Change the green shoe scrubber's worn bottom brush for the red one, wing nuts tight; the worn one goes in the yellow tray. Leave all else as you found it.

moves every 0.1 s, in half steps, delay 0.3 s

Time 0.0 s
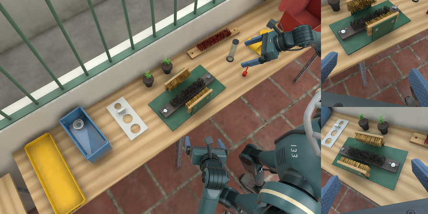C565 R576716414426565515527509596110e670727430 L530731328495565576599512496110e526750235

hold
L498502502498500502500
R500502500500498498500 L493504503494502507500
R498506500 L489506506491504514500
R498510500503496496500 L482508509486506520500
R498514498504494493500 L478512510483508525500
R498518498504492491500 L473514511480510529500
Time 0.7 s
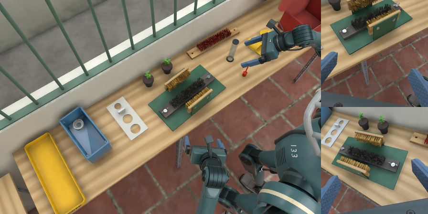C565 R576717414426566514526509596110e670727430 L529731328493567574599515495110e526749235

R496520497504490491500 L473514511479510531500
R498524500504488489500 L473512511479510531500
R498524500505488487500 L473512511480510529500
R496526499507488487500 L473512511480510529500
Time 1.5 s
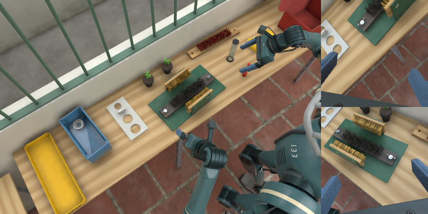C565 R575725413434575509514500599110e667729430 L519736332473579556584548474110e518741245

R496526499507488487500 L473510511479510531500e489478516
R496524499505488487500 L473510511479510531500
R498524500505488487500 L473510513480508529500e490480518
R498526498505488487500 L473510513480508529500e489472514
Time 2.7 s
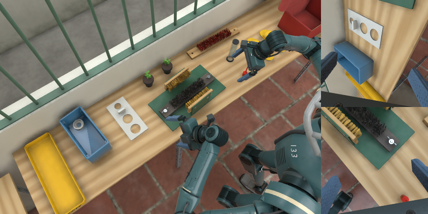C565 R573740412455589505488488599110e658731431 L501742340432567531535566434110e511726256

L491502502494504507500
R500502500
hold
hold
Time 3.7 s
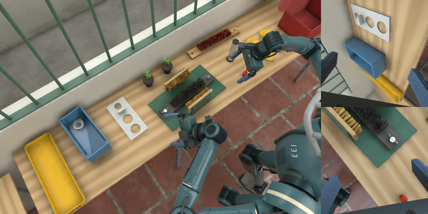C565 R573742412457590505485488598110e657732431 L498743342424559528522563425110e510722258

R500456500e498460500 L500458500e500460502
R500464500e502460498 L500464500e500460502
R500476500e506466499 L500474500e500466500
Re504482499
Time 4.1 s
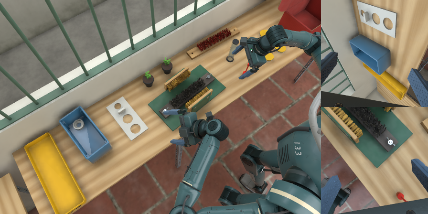C565 R573733412457590505485487598110e656723431 L498733342424559528522563425110e510713259

L500500500
R500500500
hold
hold
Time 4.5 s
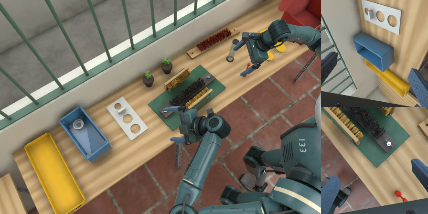C565 R573727412457590505485487598110e657717431 L498728342424559528522563425110e510707258

B503499500
B514498499
B531496497
B545493496
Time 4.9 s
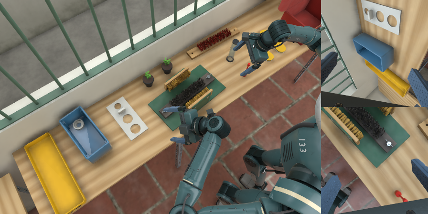C565 R573727412457590505485487598110e657717431 L498728342424559528522563425110e510707258

B553492496
B553492496
B545493496
B532495497
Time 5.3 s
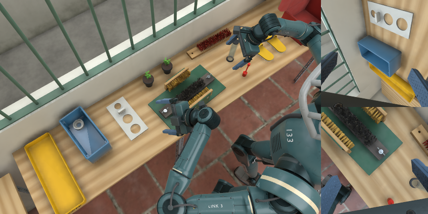C565 R564727422457590506486487598110e650717438 L488728353425559528522563425110e502707267

B516498498
hold
hold
hold
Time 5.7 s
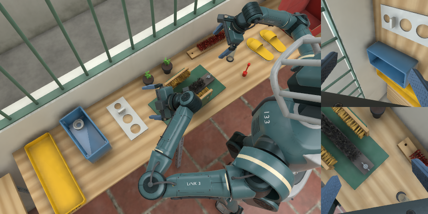C565 R553728435458590506486487598110e637717451 L477729366425560529521563425110e488707282

hold
hold
hold
R498502500500498498500 L502504502499500496500
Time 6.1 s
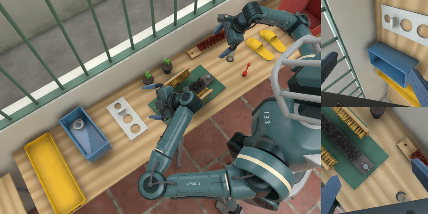C565 R553727435457590506487487598110e637717452 L477728366425559529521563425110e487707282

R496508499503494496500 L505510505496498489500
R495516495504488491500 L510520510494498478500
R495524493505484487460 L516526513492496470460
R496534491506480483460 L520532514491494465460
R498546489504476480460e485498501 L523536515489494463460
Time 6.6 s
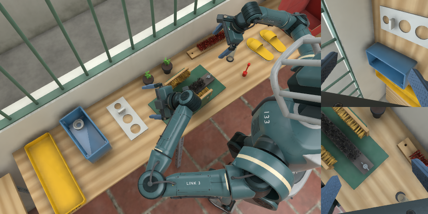C565 R553728435458591506485486598110e636717452 L477729367427562528523561424110e487707283

R501552486504476480460e487494502 L525538515489494463460
R503556484504478480460e486502499 L527538516489494463460
R503558484502478480460 L529540516489494463460
R503560484500476480461 L529544518489494463461
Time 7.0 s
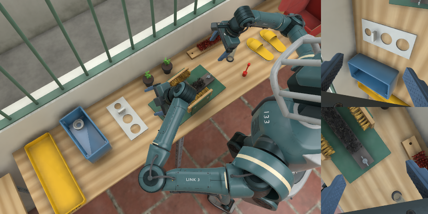C565 R552734433467594505472486595094e632718452 L480734369440577522537551422093e488708289

R500558490500476480500 L528550522489494465500
R495558495500478480500e475508495 L528554524488492467500
R490562500500482482500e476500497 L525564526490492467500
R485566501501484486500e478504496 L523572525492494470500
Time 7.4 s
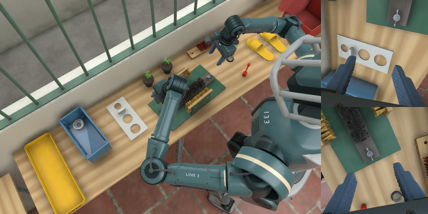C565 R553747430482598501452490587053e629719451 L487744373466593512553530421052e489712295

R488566500500486490500 L521580525493496474500
R495560497502490492500 L518578520494496480500
R498546498501494494500 L514560513495496487500
R498530498 L509540508498498491500
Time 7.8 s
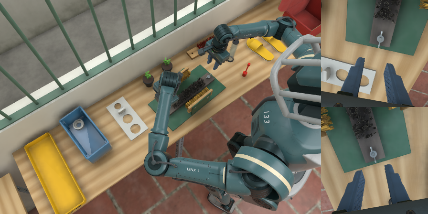C565 R551760429495600500440498580032e624721450 L492757378488599504562511423031e492718303

R498514500500498500500 L503518505499500496500
hold
hold
L500500500
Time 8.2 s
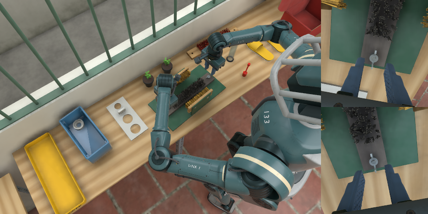C565 R550770429500600500435500576032e621724449 L495770382499600500565501424031e495723307

R500502500 L500502500
R500514498 L496512497500498500500
R500528498 L493524494500496500500
R500542498 L491536494500496500500
R500548498500502500500 L493540496500496500500
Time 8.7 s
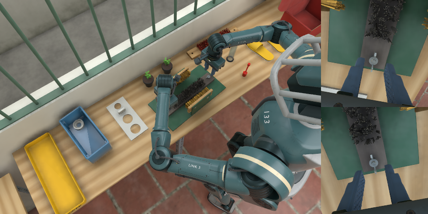C565 R550771429500600500435500576032e622724448 L495771382500600500565500424031e495723307

R500542500 L496536497
R500528500 L498526498
R500514500 L500512500
hold
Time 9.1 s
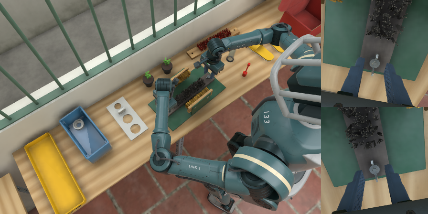C565 R550779429500600500435500576032e622727447 L493777381500600500567500426031e496726306

R500500500
R500500500500500500468 L500500500500500500468
hold
hold
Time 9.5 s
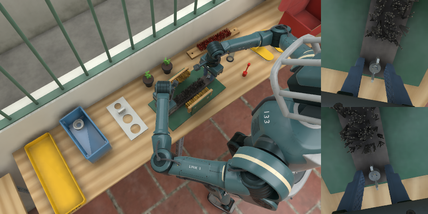C565 R550783429500600500436500576032e623729447 L493781381500600500567500426031e496727306

hold
hold
hold
R500500500500492500500 L500500502502492500500
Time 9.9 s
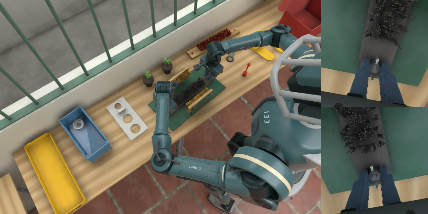C565 R550783429500600500436500576016e623729447 L493781381500600500567500426016e496727306

R500500500500454500500 L500500502500454500500
R500500500500410500500 L500500502500410500500
R500500500500386500500 L500500502500386500500e512524500
R500500500500384500500 L500500502500382500500
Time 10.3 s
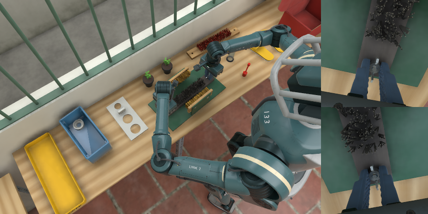C565 R550783429500600500434500575015e623729447 L493781381500600500568500427016e496727306

R498500500502384500500 L500500502500382500500
R498500500502392500522 L500500502500392500522
R498500502500430500500 L500500502500430500500
R498500502500472500500
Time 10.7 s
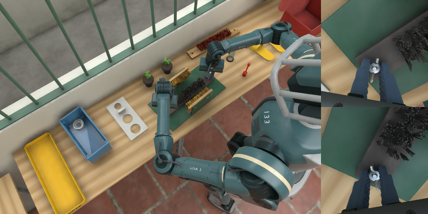C565 R550783428500600500400500504015e622725448 L493781381500600500600500500016e498731306

R500500500
hold
R500500500500500500500
R502500498 L498500502
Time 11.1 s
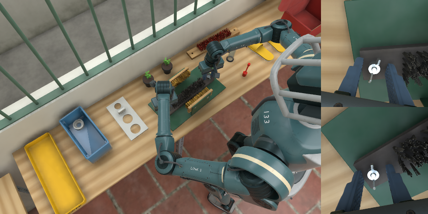C565 R550782429500600500407500463037e622723449 L493781381500600500591500541038e499734306

R515498489 L485498511
R525498479 L476496520
R520498482 L480496516
hold
hold
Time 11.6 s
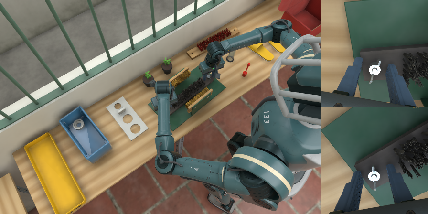C565 R551782428500600500407500463037e622723449 L492781382500600500592500540038e500733307

hold
R519500498 L481502502
R537500499 L463502503
R541502510 L459500490
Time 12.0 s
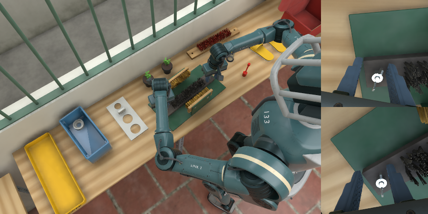C565 R554782425500600500407500463037e624723449 L490780384500600500592500540038e500732309

R531502529 L469498471
R508502551 L494498448
R483500564 L519500437
R464498548 L536500452
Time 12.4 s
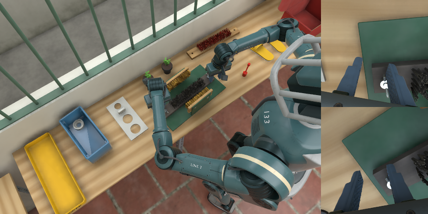C565 R559782426499600500407499463038e630722450 L484780384500600500592500540038e499730310

R457498522 L541500480
R461500492 L541500510500500498500e509514508
R471498474 L530500531e512512529
R492498449 L508500551
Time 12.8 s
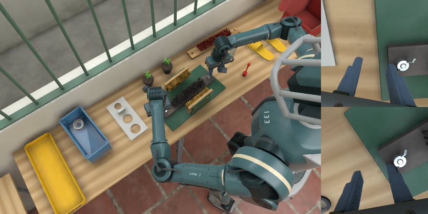C565 R557782436500600500407500463037e630721451 L486780373499600500591500541037e497732299

R515500436 L482500566
R533502448 L463500552
R543502478 L457500522
R540500506 L461500492
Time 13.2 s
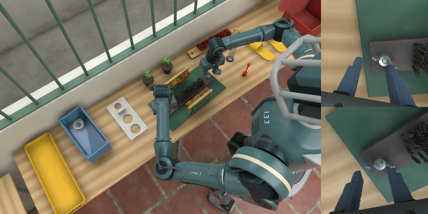C565 R552782432500600501407500463037e624722450 L492780378500600499591500540037e499734303

R529500526 L471500472
R508500551 L494500448
R483500564 L519500437
R466498548 L536500452
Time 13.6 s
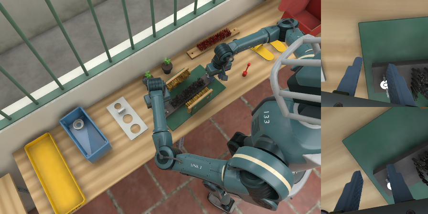C565 R558782425499600500407500463038e629722450 L485780384501600500592499540038e499731310

R459498520 L541500480
R461500492 L538500512
R469500473 L529500528
R490500449 L508500551
